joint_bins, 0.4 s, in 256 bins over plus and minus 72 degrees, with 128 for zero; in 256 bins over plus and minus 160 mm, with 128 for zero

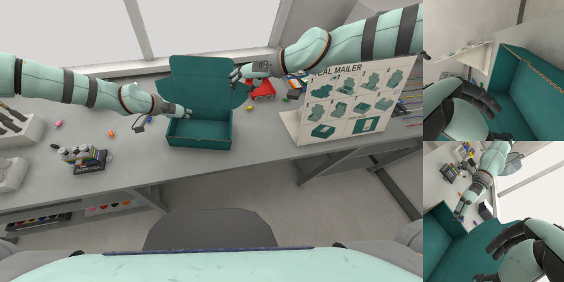R joints 114 65 -121 110 -15 11 94, 495 -101 258, 31 17 -94, 20 95 24, 30, tips 13 18 104, 18 60 105, 4 61 105. L joints 95 57 -116 105 -25 -1 77, 498 100 130, 51 -11 -86, 8 99 -7, 29, tips 12 -19 105, 18 -60 105, 3 -60 105. Torso joints 322. Base. Head -1 55. Camera 93 1 597, 53 -2 -85, -3 -100 0

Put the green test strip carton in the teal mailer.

128 128 128 128 128 128 128 95 128 128 128 128 128 128 128 128 128 128 128 128 128 128 128 128 91 128 128 128 128 128 128 128 128 128 128 114 63 139 128 128
